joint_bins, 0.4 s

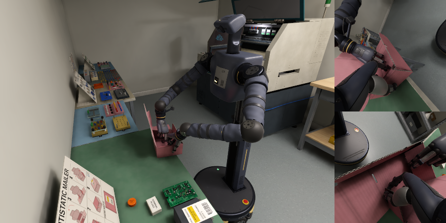R joints 44 23 -61 89 52 -80 -55, 504 -82 886, 26 -37 -89, -19 89 -42, 16, tips 24 45 122, 22 60 122, 1 90 118, -10 40 67, -21 39 61. L joints 56 47 -85 101 77 -37 -57, 492 107 905, 38 -2 -93, 14 99 4, 54, tips 20 -36 125, 23 -104 125, 7 -106 125, -10 -41 66, -21 -39 59. Torso joints 814. Base. Camera 791 947 1613, -28 -85 -45, -94 34 -5

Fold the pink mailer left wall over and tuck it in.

128 128 128 128 128 128 128 3 128 128 128 128 128 128 128 128 128 128 128 128 128 128 128 133 117 121 133 79 105 166 102 126 120 124 128 128 128 128 128 128 128 128 128 128 128 128 128 128 128 128
